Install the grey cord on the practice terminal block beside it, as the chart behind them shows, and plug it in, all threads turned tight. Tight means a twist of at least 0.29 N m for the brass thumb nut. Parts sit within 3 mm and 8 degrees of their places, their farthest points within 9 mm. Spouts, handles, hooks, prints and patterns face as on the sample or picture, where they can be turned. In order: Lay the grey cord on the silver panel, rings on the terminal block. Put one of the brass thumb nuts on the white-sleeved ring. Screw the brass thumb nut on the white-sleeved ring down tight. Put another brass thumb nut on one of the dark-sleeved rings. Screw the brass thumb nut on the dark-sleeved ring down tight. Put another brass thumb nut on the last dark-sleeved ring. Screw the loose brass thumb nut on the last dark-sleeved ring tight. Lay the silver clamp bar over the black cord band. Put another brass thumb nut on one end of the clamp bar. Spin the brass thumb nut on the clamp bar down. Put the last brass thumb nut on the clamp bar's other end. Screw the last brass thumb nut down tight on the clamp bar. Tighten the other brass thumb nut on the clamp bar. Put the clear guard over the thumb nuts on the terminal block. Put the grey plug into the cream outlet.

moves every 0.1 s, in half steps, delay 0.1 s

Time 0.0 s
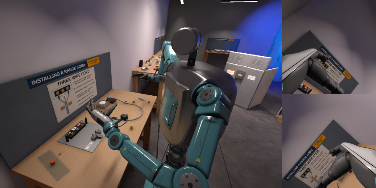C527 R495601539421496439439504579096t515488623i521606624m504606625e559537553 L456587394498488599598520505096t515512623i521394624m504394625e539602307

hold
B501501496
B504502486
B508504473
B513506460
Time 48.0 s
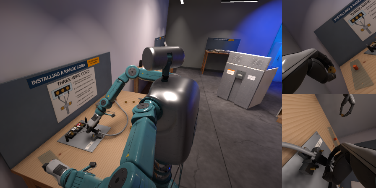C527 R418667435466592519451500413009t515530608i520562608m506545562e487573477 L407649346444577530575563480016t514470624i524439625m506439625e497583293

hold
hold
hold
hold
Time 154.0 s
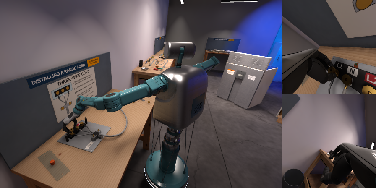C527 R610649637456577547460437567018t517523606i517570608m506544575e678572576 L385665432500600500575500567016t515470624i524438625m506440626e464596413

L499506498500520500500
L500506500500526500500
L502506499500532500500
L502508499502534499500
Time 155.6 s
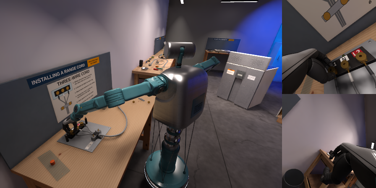C527 R610649637456577547460437567018t517523606i517570608m506544575e678572576 L385668432500600500600500492015t515469624i524438625m507440625e468586406

L502502499499550498500i498514495
L500502500499548498500t502476491i497513495
L500502500500548500500t501478493i497512496m500512495
L500502500500536500500t500489497i499505499m500506498
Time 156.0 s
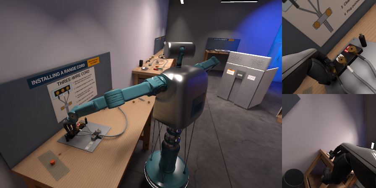C527 R610649637456577547460437567018t517523606i517570608m506544575e678572576 L384668432500600500590500457015t515469624i525439625m506441625e468587407

L502504499t499500500i501500500m500499500
L502504499500500500500t500501500i500499500m500499500
L502504501500492500500t500501500i500498500m500498500
L502504499499480498500t500501500i500498500m500498500
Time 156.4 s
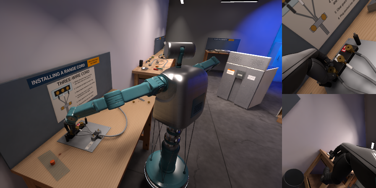C527 R610649637456577547460437567018t517523606i517570608m506544575e678572576 L384668432500600500586500449018t515471625i525437626m506439626e467589407

L502504499499466498500t500503500i500497500m500497500
L501502502500460500500t500508499i500491499m500489499
L499498502501474502500t500507500i499491499m500488499
Li499494500m501492500
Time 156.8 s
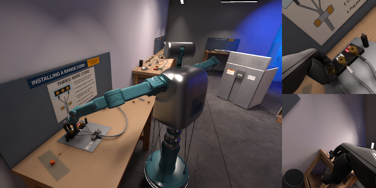C527 R610649637456577547460437567018t517523606i517570608m506544575e678572576 L385669432500600500595500469030t515476624i525431625m506431625e468587406

Li499499500m501498500
Lm501501500
L498500501
L487498504m500501500
L474498505
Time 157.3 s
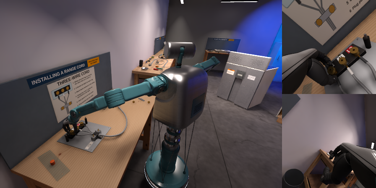C527 R610649637456577547460437567018t517523606i517570608m506544575e678572576 L384669432500600500596500471037t515479625i524427625m507427625e468587406

L474500495
L472500483
L465500487t499494499
L461500501t499492499
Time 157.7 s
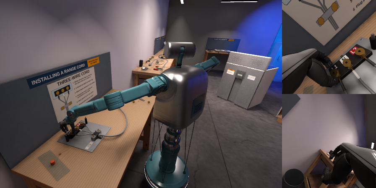C527 R610649637456577547460437567018t517523606i517570608m506544575e678572576 L380668431500600500596500471042t516485625i524427625m507427625e466592409

L465500525t500491499e481530537
L479500542t502492499
L506500542t504495499
L531502528498500501500t503499500
